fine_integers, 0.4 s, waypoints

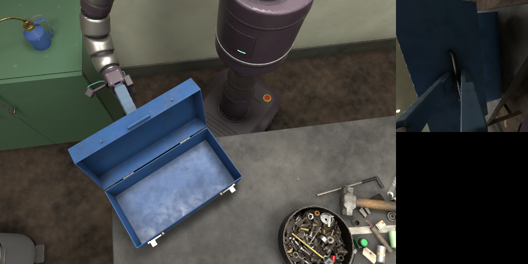R 560 -77 200, 40 89 -20, -7 -19 -98, 28. Camera 729 275 1134, -27 -20 -94, -61 79 1
56003,-7747,20019,-17498,3574,-3145,2755

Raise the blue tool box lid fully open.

54500,-11019,19886,-17641,3561,-3135,2788
